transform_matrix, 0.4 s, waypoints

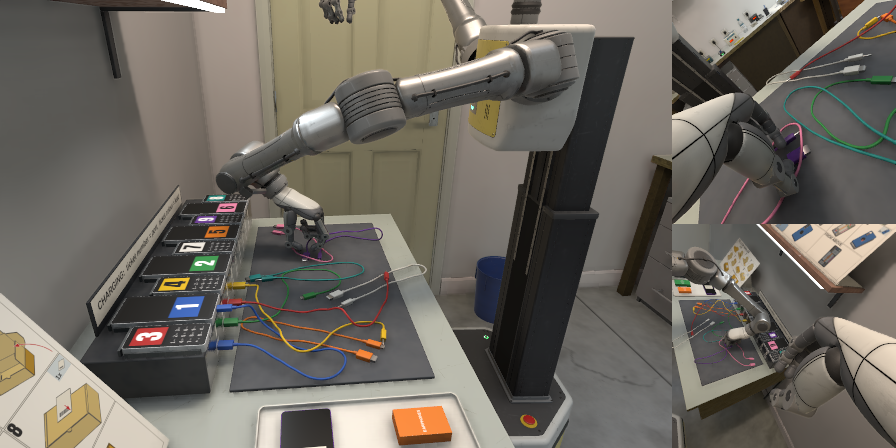R 478 -168 518, -12 12 -99, 72 69 0, 23, tips 15 31 134, 25 70 135, 6 71 135, -11 71 131. L 573 240 24, -5 6 -100, 99 -13 -6, 7, tips 17 -34 122, 18 -69 123, 7 -47 80, -11 -44 71. Base. Camera 516 1117 487, -1 -91 -41, -100 1 0
right matrix: -0.680 0.723 -0.119 0.478 0.713 0.690 0.124 -0.168 0.172 0.000 -0.985 0.518; gripper: 0.023; thumb: 0.015 0.031 0.134; index: 0.025 0.070 0.135; middle: 0.006 0.071 0.135; ring: -0.011 0.071 0.131
left matrix: 0.134 0.990 -0.047 0.573 0.989 -0.131 0.063 0.240 0.056 -0.055 -0.997 0.024; gripper: 0.007; thumb: 0.017 -0.034 0.122; index: 0.018 -0.069 0.123; middle: 0.007 -0.047 0.080; ring: -0.011 -0.044 0.071
base: 0.000 0.000 0.000

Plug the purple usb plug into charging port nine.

right matrix: -0.680 0.723 -0.119 0.477 0.713 0.691 0.124 -0.169 0.172 -0.001 -0.985 0.519; middle: 0.006 0.070 0.135
left matrix: 0.134 0.990 -0.048 0.573 0.988 -0.131 0.077 0.242 0.070 -0.057 -0.996 0.009; gripper: 0.009; thumb: 0.017 -0.033 0.122; index: 0.018 -0.069 0.124; middle: 0.007 -0.047 0.081; ring: -0.011 -0.044 0.072
